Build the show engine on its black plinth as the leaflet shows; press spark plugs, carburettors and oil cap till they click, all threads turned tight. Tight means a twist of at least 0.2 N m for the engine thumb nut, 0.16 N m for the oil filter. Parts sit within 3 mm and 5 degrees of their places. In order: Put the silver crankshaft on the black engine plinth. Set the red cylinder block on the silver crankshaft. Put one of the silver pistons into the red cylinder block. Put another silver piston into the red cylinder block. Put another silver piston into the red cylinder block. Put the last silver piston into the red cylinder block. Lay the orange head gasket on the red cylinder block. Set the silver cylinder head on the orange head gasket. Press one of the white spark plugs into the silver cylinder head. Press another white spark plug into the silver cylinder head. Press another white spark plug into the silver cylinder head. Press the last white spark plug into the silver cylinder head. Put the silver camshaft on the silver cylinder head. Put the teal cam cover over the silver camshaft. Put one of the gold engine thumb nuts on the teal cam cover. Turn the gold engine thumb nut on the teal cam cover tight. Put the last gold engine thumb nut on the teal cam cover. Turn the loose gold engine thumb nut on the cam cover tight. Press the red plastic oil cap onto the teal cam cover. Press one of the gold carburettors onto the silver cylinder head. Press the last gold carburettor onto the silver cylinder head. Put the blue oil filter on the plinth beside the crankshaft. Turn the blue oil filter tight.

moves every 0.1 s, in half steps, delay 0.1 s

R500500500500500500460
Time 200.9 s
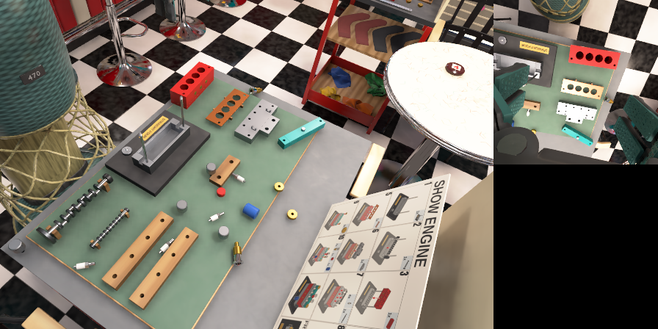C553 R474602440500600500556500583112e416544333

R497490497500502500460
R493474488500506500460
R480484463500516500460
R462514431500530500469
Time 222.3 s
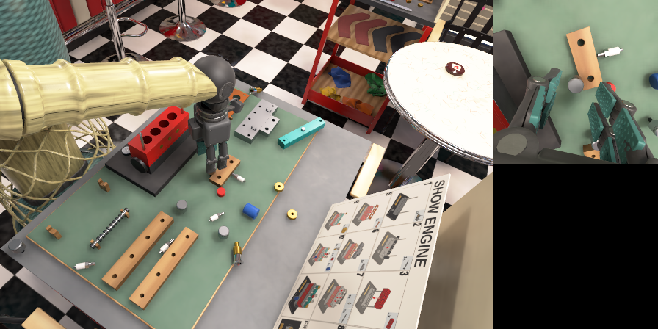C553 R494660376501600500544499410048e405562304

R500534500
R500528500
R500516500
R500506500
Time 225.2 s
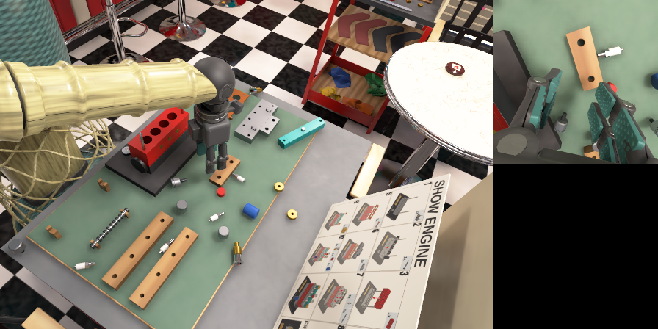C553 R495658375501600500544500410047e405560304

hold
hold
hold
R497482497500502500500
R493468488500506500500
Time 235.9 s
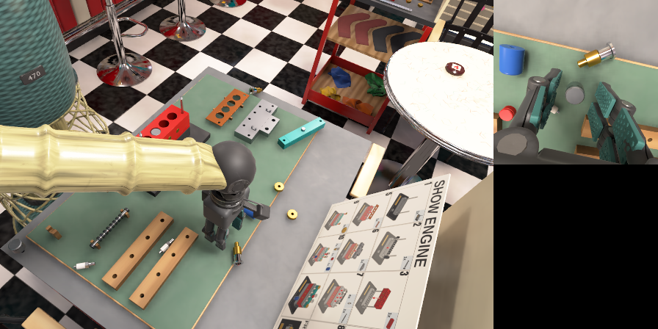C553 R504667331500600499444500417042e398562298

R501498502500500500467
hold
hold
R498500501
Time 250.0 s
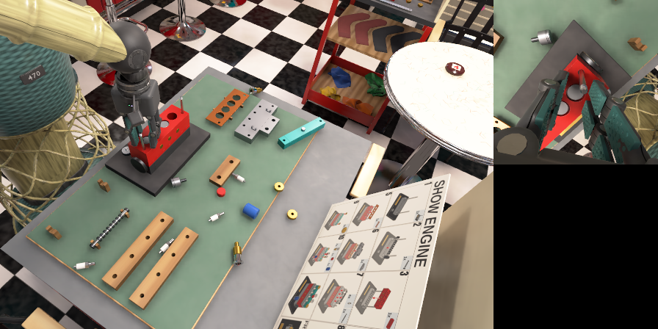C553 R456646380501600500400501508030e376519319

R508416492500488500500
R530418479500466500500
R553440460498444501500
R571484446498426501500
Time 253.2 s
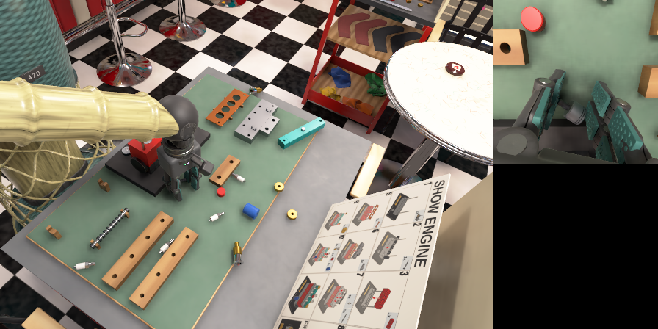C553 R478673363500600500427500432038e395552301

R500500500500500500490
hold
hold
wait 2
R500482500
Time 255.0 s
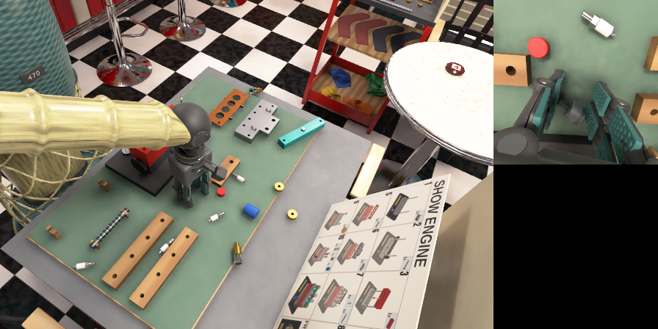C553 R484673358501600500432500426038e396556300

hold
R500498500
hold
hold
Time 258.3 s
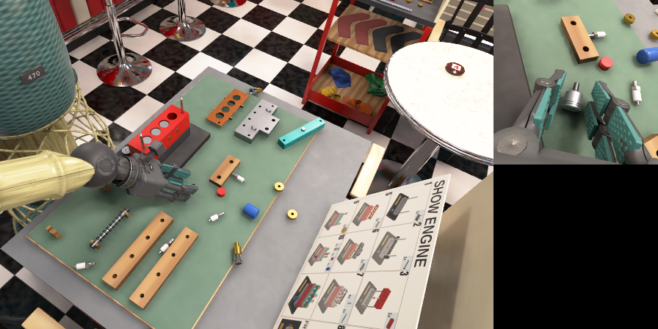C553 R478670361563571531545499411037e360576272

R498500501500500500463
hold
hold
hold
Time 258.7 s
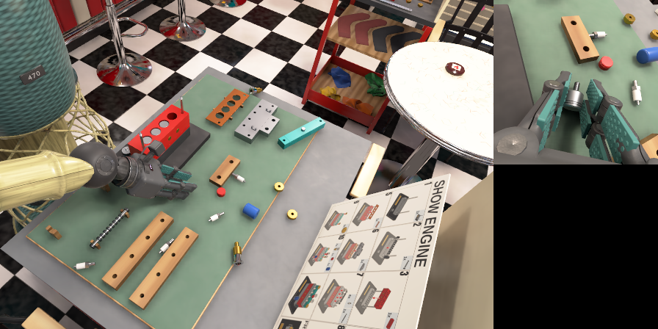C553 R478670361563571531545499411023e360576271

hold
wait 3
R501478502499500503500
R503462503495500509500
R504472505490500522500
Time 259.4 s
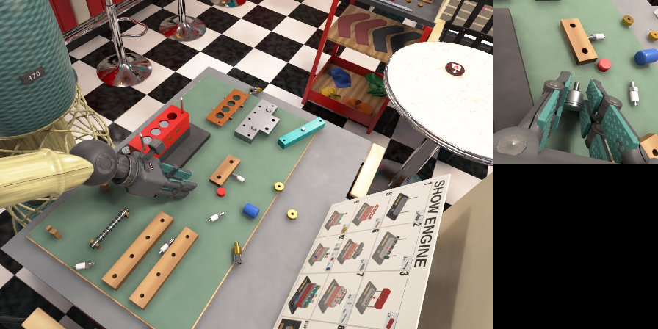C553 R478667361562573530545499411023e361569274

R509490505484500533500e560388577
R510498504480500539500e562436559
R508500503477500544500e567466550
R510502502471500555500
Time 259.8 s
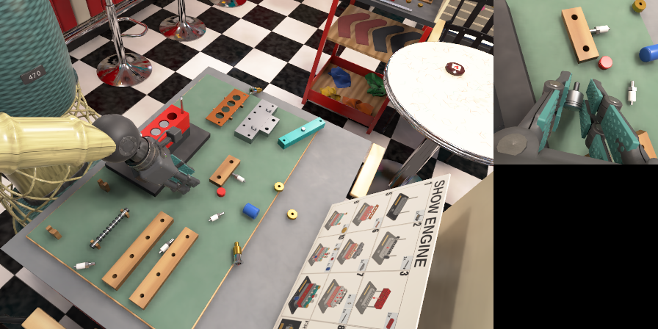C553 R480665361540590519545499411023e374553287

R512502508465500567500
R514502512462500575500
R513502510462498575500
R514500507462498575500
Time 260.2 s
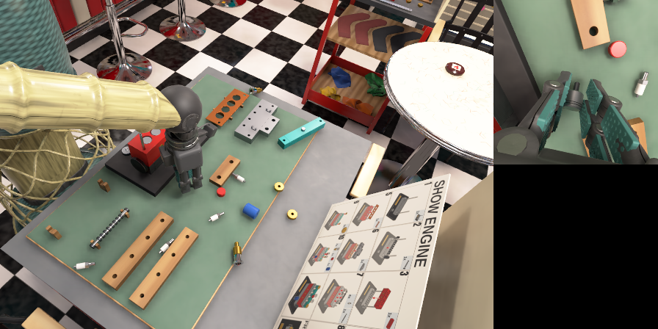C553 R482666362490599494546499411023e400549308

R514498507461500573500
R515498509462500570500
R512504508468498563500
R507518506478498542500e573542591
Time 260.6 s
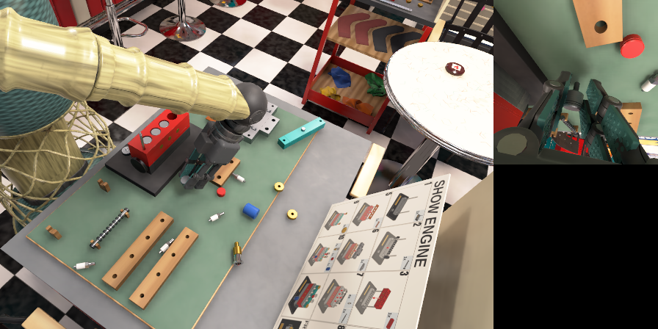C553 R485666364444578471547500411023e425558333

R503528503487500521500e541526556
R501522502
R500518500
hold
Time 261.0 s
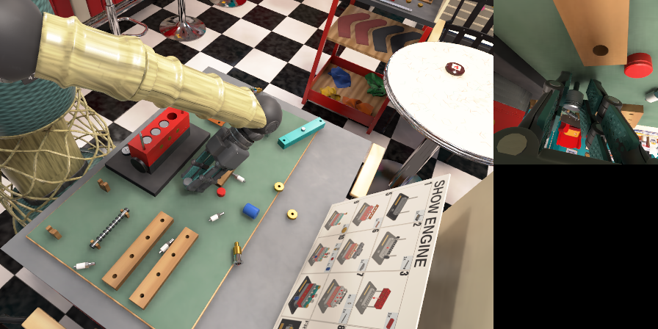C553 R486671364437571467547500411023e431562341

hold
R500502500500498500510
R500502500500500500509
hold
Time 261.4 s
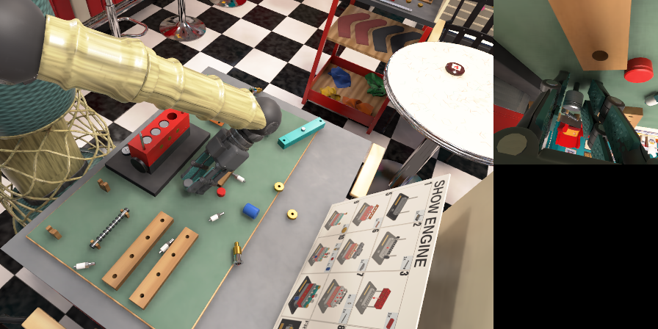C553 R486671364437570466547500412032e431562341

hold
hold
hold
R498482501
R498462501501500497500
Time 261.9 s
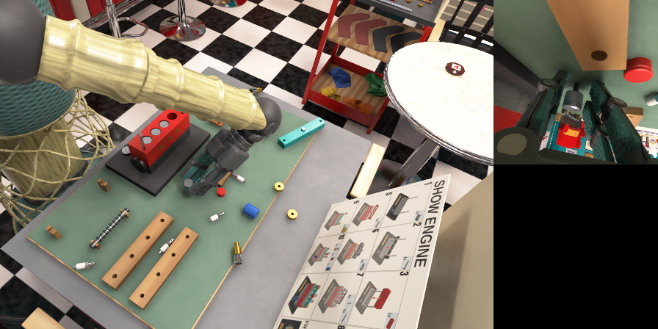C553 R486670364437570467547500412032e431561341

R497448499507500486500
R492448497514500472515
R488460492524502453500
R485474491531502439500
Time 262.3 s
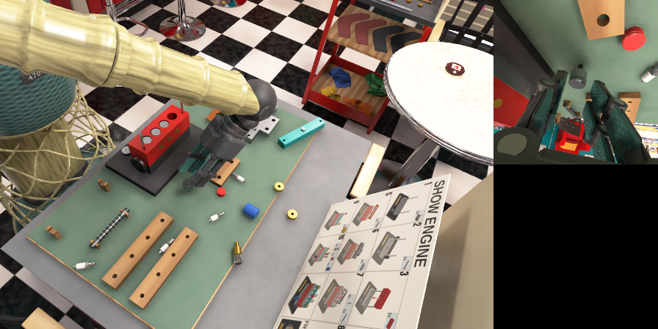C553 R484660364453585474546499411046e419549331

R485478491535504433500
R486480493536504435500
R488492497527502452500
R493508499516502471500
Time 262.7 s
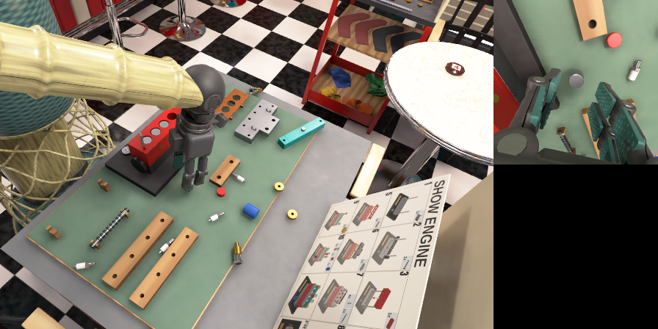C553 R481656362494600496545499410047e394542308

R501510502507500486500
hold
R498500501
hold
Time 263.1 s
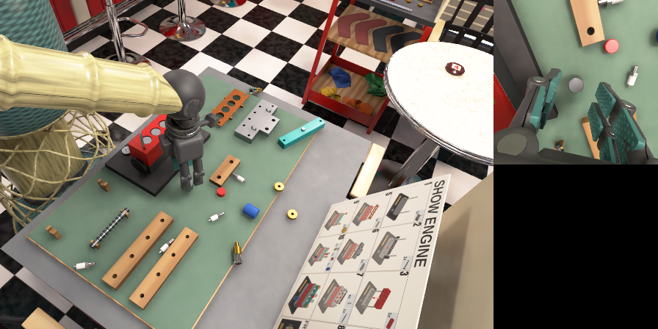C553 R481658362501600499544499410047e391543305

hold
hold
R502512499501502502500
R504526498
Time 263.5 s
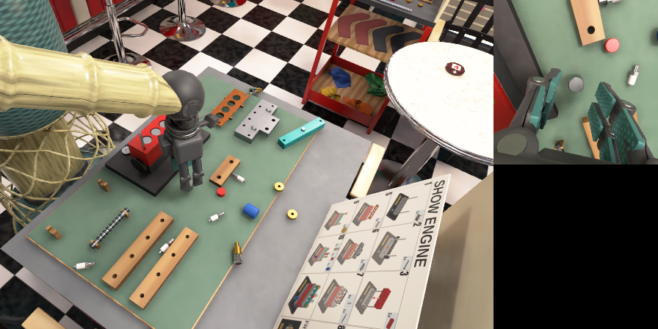C553 R481659362500600499544499410047e391543305

R502536499
R500534500
R498526501
R500516500
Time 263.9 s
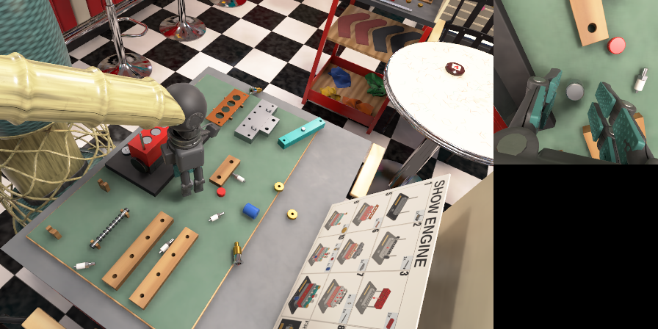C553 R482666362500600500544500410047e394546305

R500508500
hold
R501500502500500500460
R501500502500500500460
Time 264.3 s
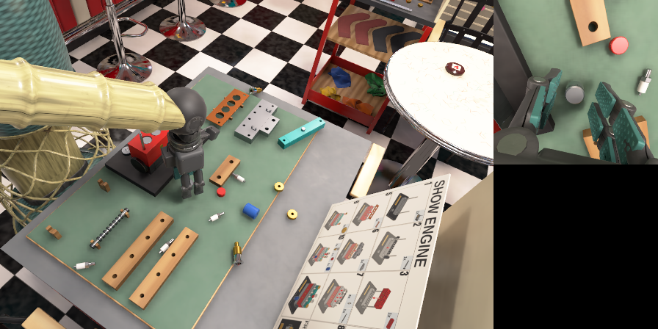C553 R482667362500600500544500410047e395547305

R500500500500500500460
R498500501500500500469
hold
hold
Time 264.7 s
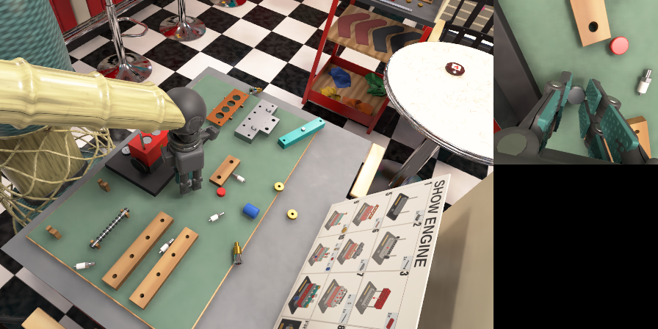C553 R482667362500600500544500410021e395547305

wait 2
R501482502e493486505
R500460504
R491434525
R482422551500498500500
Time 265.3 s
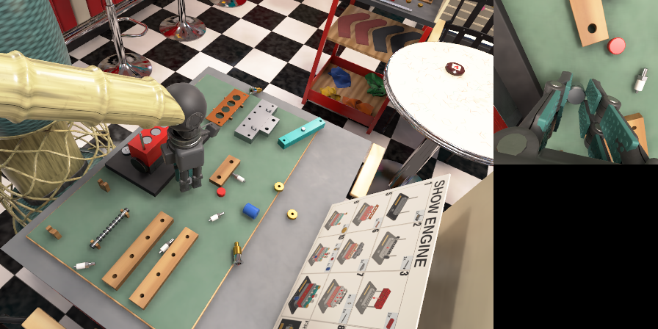C553 R481661363500600500544500410021e392542307

R478422570
R473426581500498500500
R471430586501496502500
R471430586501496502500
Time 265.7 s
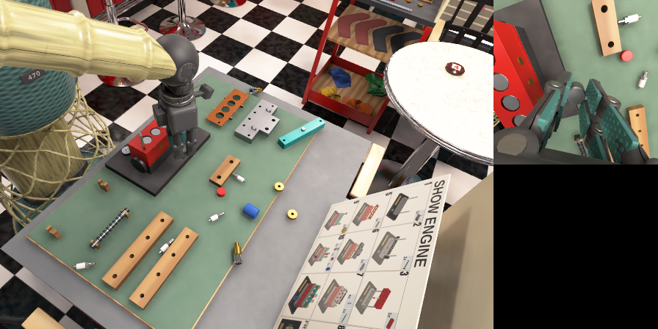C553 R476645378500600499545499411021e389532314

R471432586
R472438583501498502500
R479468568
R484504550500498500500
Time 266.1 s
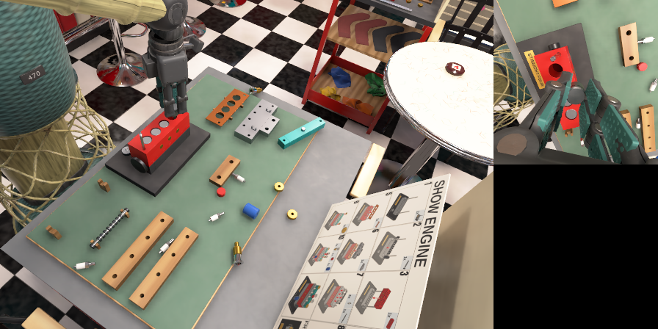C553 R470631396500600499547499412021e388525322

R491530525e516500517
R497538508e516508506
R500536500e515510500
R502528499e513508501
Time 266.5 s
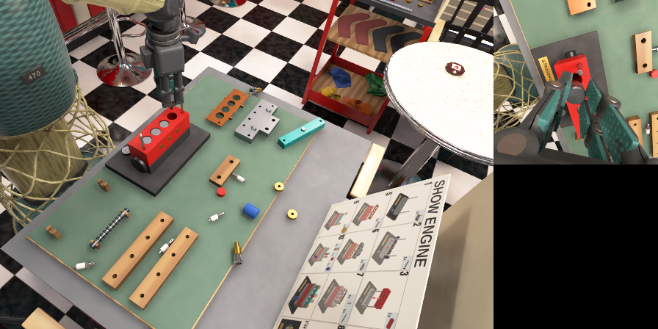C553 R468637401500600499548499412021e392526325

R500516500e506504500
Re500502500
hold
hold
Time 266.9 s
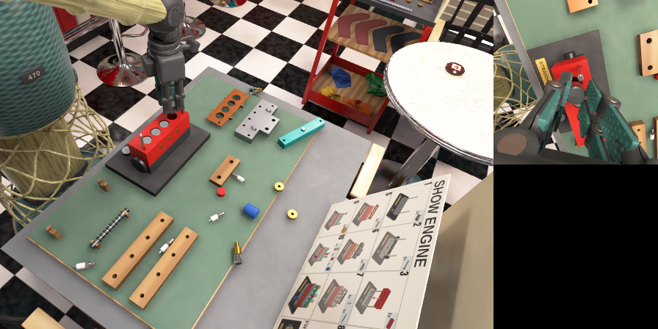C553 R468640401500600499548499412021e393526325

R499510503
R499520503499498498500
R498522501498498496500
R498520501
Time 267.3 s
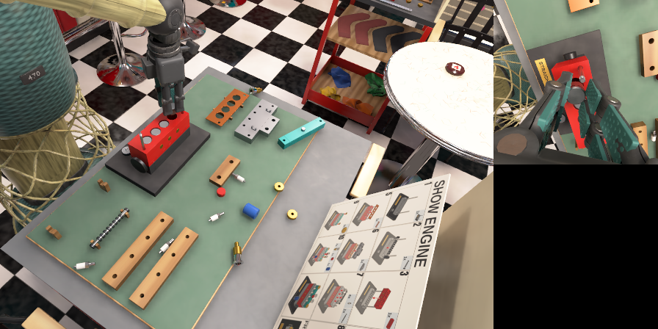C553 R468643401501600499548499412021e394527325

R498520501
R500520500
R500516500
R500512500
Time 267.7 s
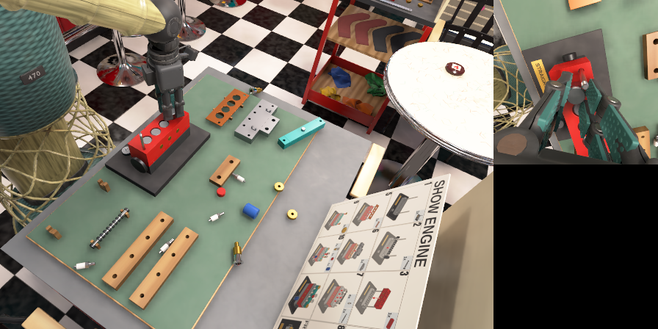C553 R468647401501600499548498412021e396528326

R500508500
hold
R499500503
hold
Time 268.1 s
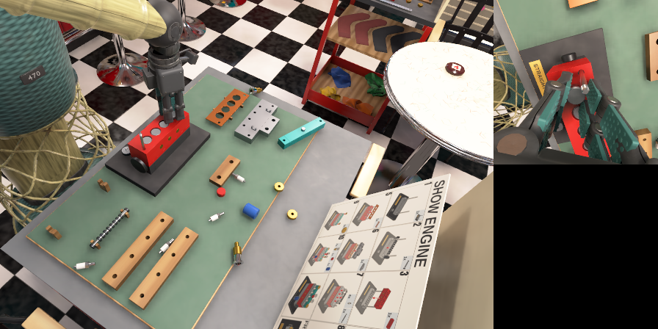C553 R468648401501600499548498412021e396528326

R500500500499500498510
R500500500500500500509
hold
hold
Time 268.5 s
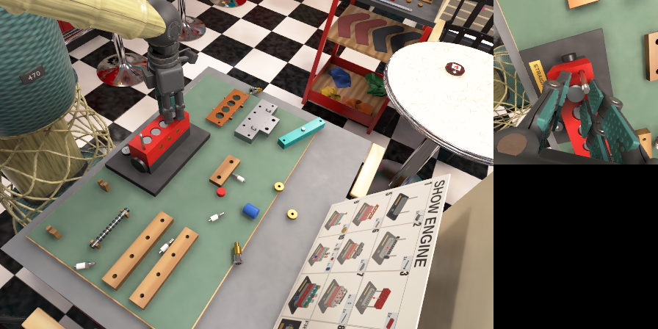C553 R468648401501600499548498412030e396528326

hold
hold
R501484502
R505468507500498500540
R527472528500488500540e513498516
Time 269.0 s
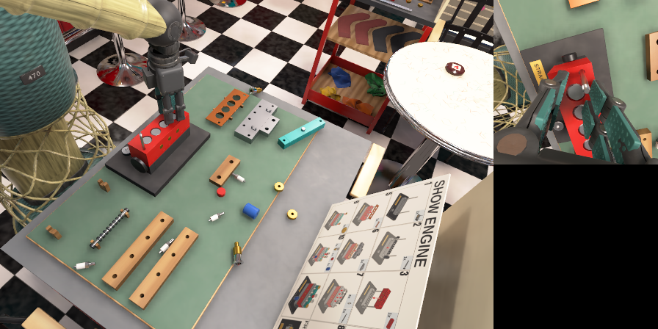C553 R468646401501600499548498413030e395527326

R551488550500478500540e546516533
R568512569500472500534e570534542
R572530574501468502500e581548548
R572536574503466501500e583554552
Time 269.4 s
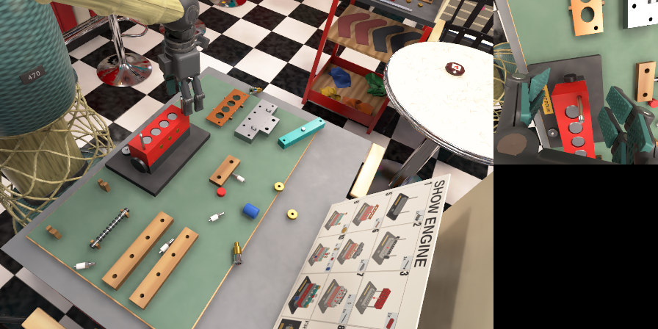C553 R479645413501600499563499422078e409534334

R573536576502468499500e579556554
R573536576502468499500e575560555
R572538574502468499500
R561544561501474497500
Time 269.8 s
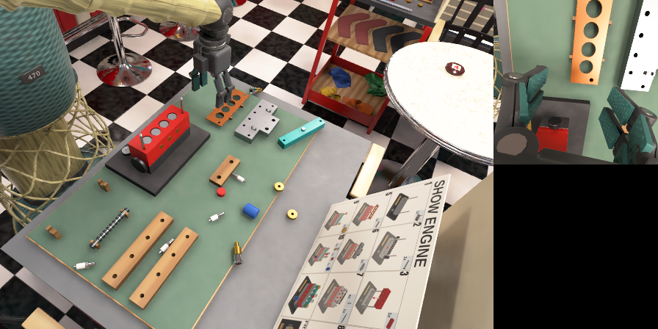C553 R495653429499600500580501440078e425547346

R545548546501480497500
R526542526499488498500
R510530509
R501516502
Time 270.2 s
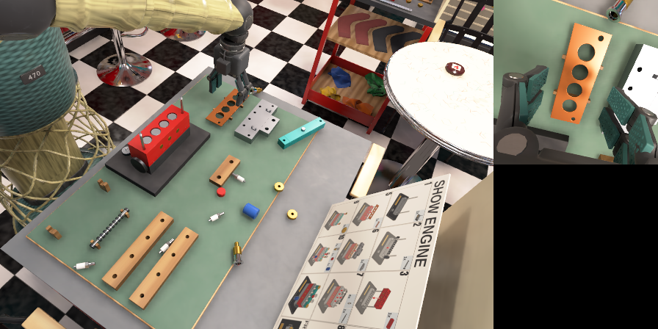C553 R503662438499600500587501450078e433555353

hold
R499500498502500499500
hold
R499502498
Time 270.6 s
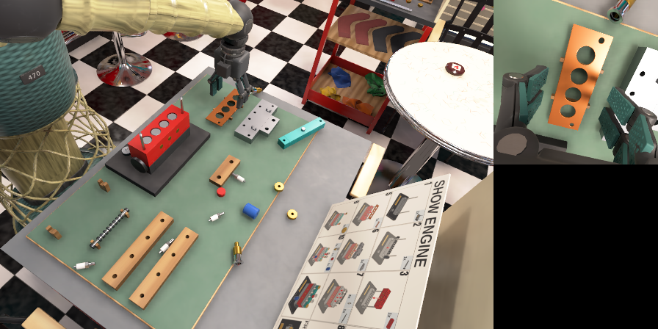C553 R503664438500600501587500450078e433556352

R500514500
R501526497499498498500
R501534497
R500534500
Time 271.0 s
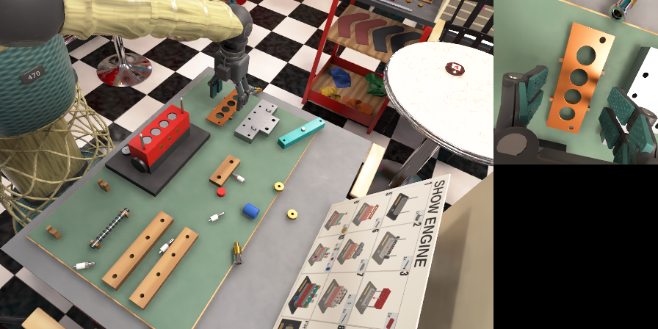C553 R503668437501600501587500451078e434558352

R500526500
R500516500
R498508501
hold
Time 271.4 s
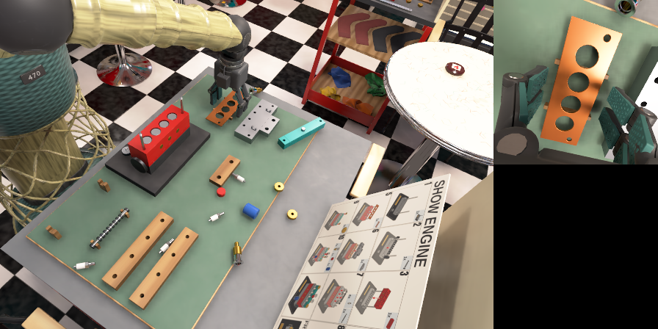C553 R503672437501600501587500451078e435560353

R500500500
R500500500500500500460
R500500500500500500460
R500500500500500500460
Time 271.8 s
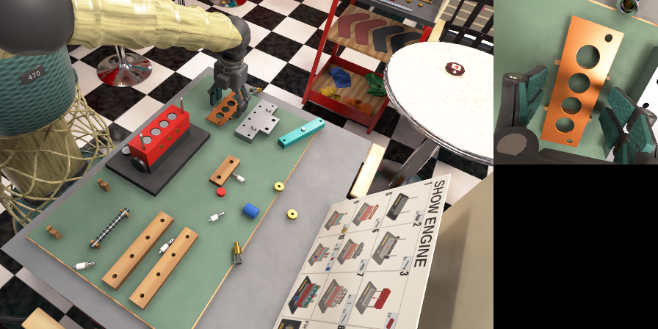C553 R503673437501600501587500451074e435560353

R500500500500500500460
R500500500500500500490
R500500500500500500490
R500500500500500500490
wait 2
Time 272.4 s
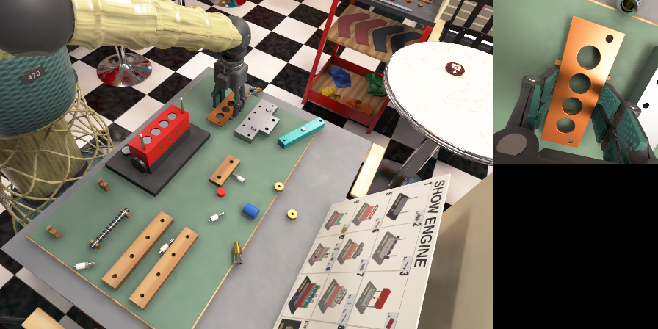C553 R503673437500600501587500451055e435560353

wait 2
R500482500
R500460500e488474503
R500428500
R498404501
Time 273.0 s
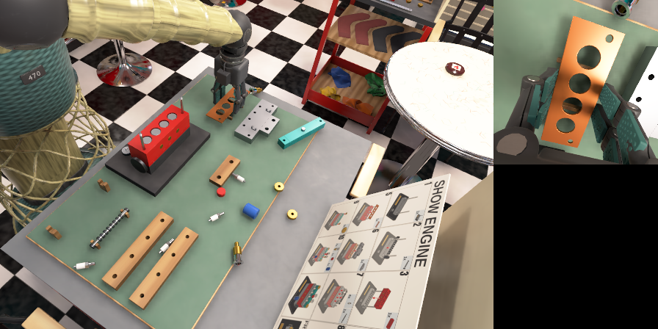C553 R503665437501600501587500451055e433556352

R500388500
R497386497
R486388487
R472396470e451446471
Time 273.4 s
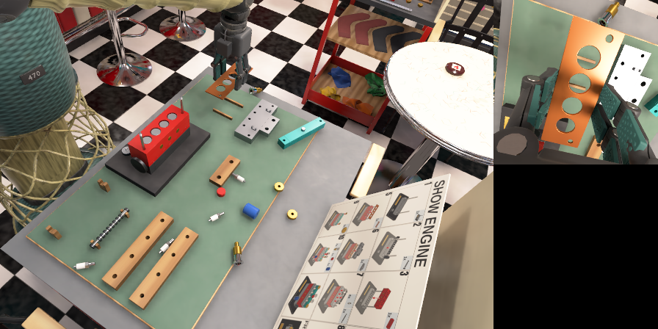C553 R502640436501600501587500451055e425545349

R454418448
R437444429
R428472417
R424488413
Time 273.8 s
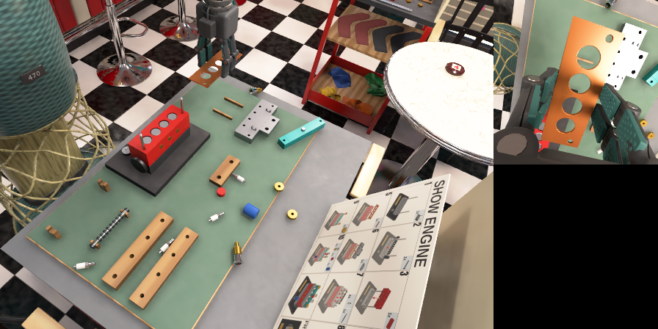C553 R490627422501600501587499451055e411536335

R421498412
R421498412e421486420
R421498412e418488424
R422502413e419496426
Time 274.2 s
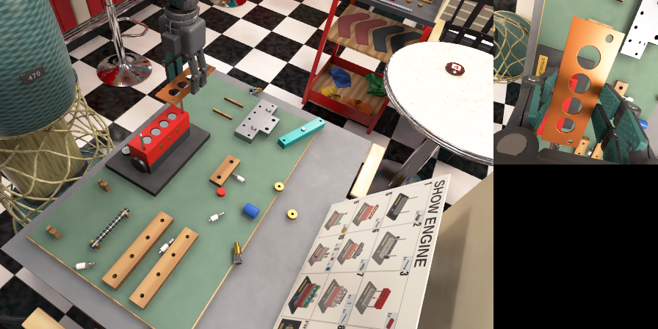C553 R473626403501600501587499451055e394533317

R434516426e432504436
R449530441
R471536467
R491532489
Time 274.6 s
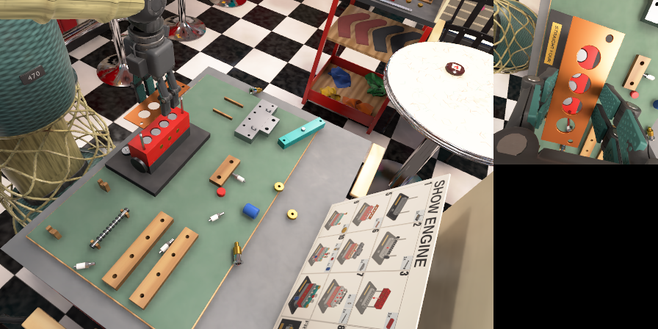C553 R462631390501600501587500451055e383535306

R500518500
R501506502500500500500
hold
hold
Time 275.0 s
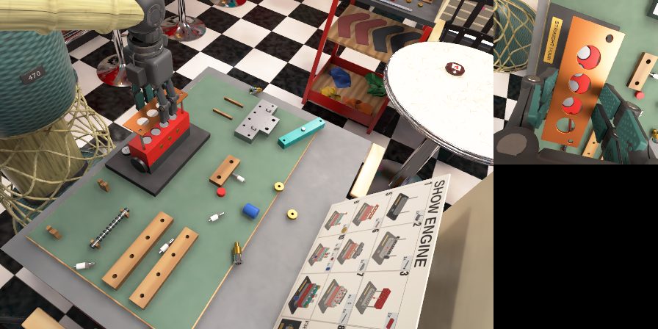C553 R462634390501600501587500451055e384536306

R499502503
R497506503499500498500
R497508503
R499510503
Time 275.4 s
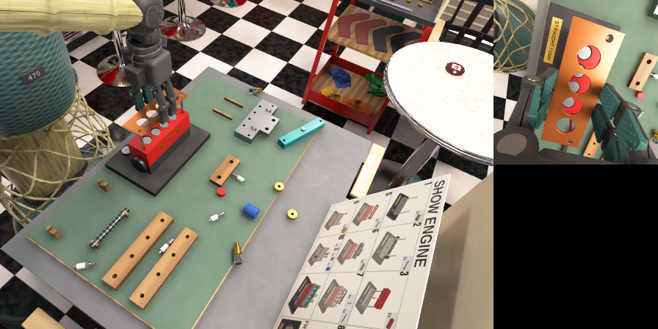C553 R462635390502600500587499451055e384536306

R500512500
R500514500
R498512501
R498510501
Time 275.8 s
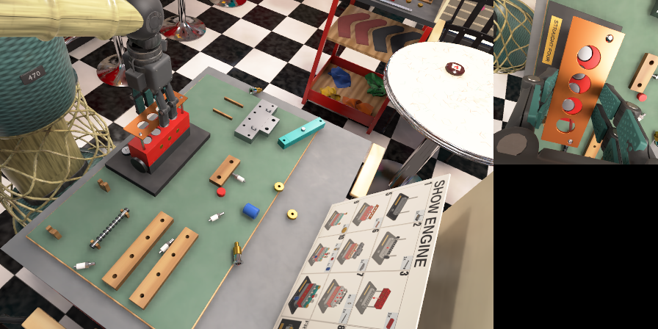C553 R461638390501600501587499451055e385537306

hold
hold
hold
R500516500
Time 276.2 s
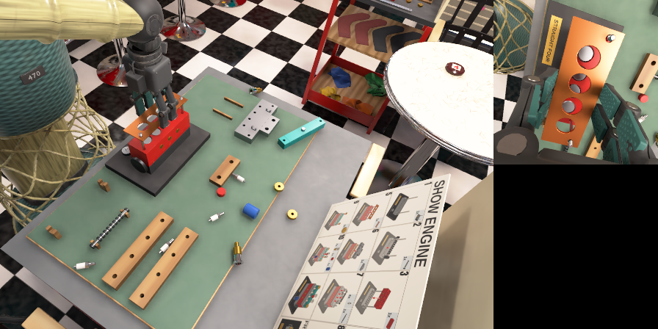C553 R461639390502600501587499451055e385537306

R500532500
R500540500
R500538500
R500528500
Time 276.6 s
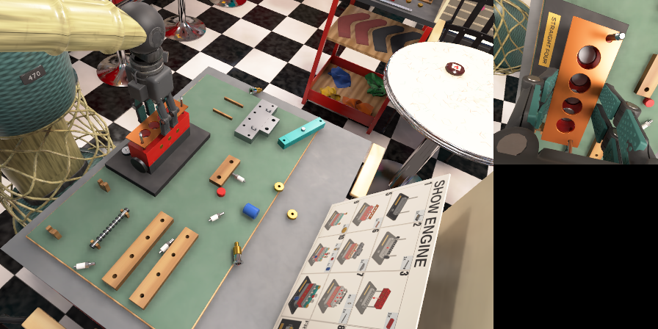C553 R462647390501600501587499451055e389540306

R500518500
R498508501
hold
hold
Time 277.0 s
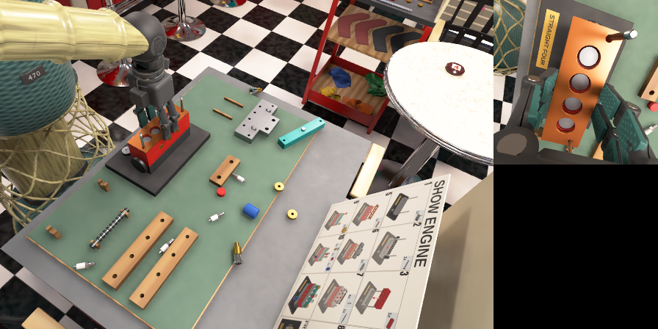C553 R461649390502600501587499451055e390541306

hold
R500500500500500500512
hold
hold
hold
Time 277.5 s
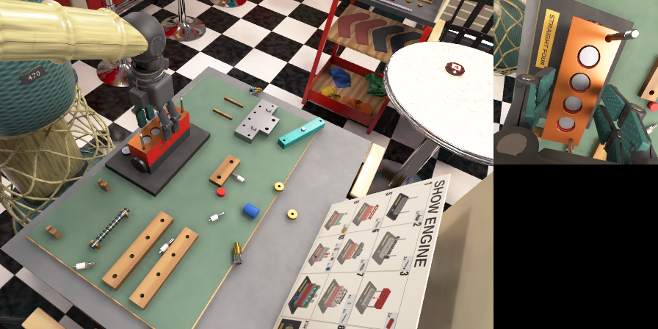C553 R461649390502600501587499451067e389541306

hold
hold
R501480502
R501458502500500500540
R506426504
